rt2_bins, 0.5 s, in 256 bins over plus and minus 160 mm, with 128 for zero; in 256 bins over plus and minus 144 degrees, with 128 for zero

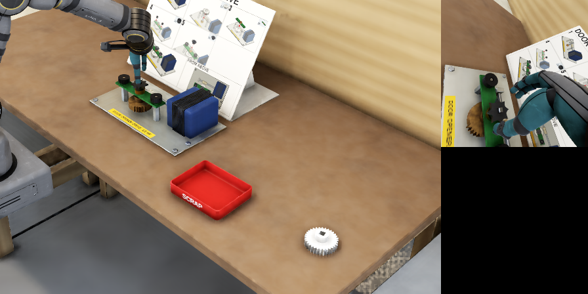R 511 7 116, 0 0 -100, 70 72 0, 56, tips 13 5 105, 20 73 106, 5 73 105. Base. Camera -460 -1306 1058, 56 58 -58, 73 -68 2

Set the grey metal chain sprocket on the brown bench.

0 128 128 114 128 128 129 123 128 133 128 128 121 128 128 121 128 128 128 128
